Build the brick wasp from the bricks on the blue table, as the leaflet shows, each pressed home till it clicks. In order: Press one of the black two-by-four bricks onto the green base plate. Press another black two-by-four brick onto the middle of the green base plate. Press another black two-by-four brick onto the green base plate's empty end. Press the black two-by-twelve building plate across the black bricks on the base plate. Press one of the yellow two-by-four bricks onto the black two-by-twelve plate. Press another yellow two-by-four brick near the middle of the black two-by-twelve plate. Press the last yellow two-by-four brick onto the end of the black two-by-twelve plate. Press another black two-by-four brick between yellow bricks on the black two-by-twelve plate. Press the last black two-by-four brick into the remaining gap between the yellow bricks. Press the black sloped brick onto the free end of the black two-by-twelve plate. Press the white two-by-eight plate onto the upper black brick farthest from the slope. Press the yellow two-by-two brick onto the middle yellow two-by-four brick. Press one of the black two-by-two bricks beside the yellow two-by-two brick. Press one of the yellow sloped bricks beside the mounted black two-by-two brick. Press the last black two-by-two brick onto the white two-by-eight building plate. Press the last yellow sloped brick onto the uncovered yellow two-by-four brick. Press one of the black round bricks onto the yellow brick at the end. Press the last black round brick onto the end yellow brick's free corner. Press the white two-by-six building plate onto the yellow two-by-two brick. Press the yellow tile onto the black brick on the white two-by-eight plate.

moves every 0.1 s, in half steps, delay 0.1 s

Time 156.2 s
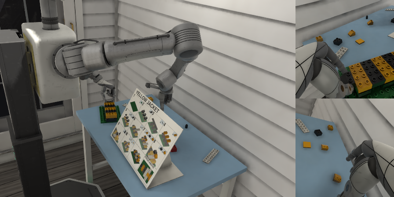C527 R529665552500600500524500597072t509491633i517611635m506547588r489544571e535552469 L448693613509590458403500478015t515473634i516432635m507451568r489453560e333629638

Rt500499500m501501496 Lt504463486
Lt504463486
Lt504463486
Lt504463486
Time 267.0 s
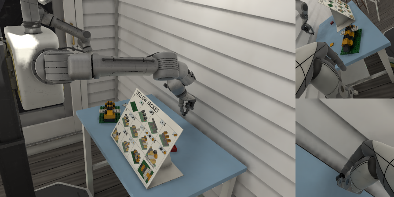C527 R562678569501600500585499553003t516537634i517563636m507549568r489547560e520581484 L412665656500600500434500575026t514479634i517420635m506453580r489456571e330569648

R442476595t502520493
R440490594t502520493
R429496588t502520493
R416498574500496500500t502520493e463500574
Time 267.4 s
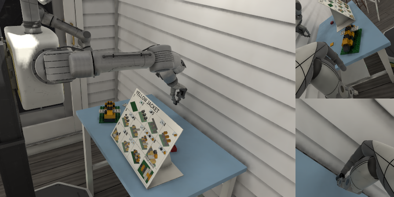C527 R551673588500600500585500553003t516537634i517563636m507549568r489547560e515579499 L412665656500600500434500575026t514479634i517420635m506453580r489456571e330569648

R402496549501486498500t502520493
R393496523503474499500t502520493
R389496496502466501500t502520493
R391498475500462500500t502520493
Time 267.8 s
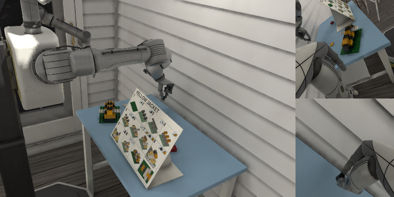C527 R532672599500600500579500561003t516537634i517563636m507549568r489547560e510576508 L412665656500600500434500575026t514479634i517420635m506453580r489456571e330568648

R396496464500460500500t502520493
R402498460499460502500t502520493
R406498459499460502500t502520493
R408498460499460502500t502520493
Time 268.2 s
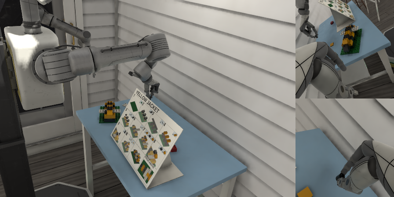C527 R510672594501600501560499580003t516537634i517563636m507549568r489547560e511570505 L412665656500600500434500575026t514479634i517420635m506453580r489456571e330569648

R408498460499460502500t502520493
R408498460499460502500t502520493
R406498459499460502500t502520493
R404498460499460502500t502520493
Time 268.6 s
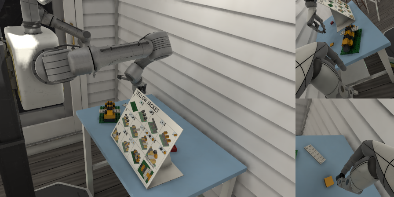C527 R492672586500600501535499594003t516537634i517563636m507549568r489547560e513567501 L412665656500600500434500575026t514479634i517420635m506453580r489456571e330569648

R402500460498462499500t502520493
R402500460500464500500t502520493
R411504464499470502500t502520493
R427510468499476502500t502520493
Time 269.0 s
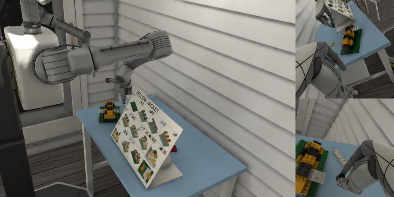C527 R472672579501600501509499600003t516537634i517563636m507549568r489547560e513567501 L412665656500600500434500575026t514479634i517420635m506453580r489456571e330569648

R451520478499486502500t502520493
R473526487499492502500t502520493
R490520494t502520493
R497510497t502520493
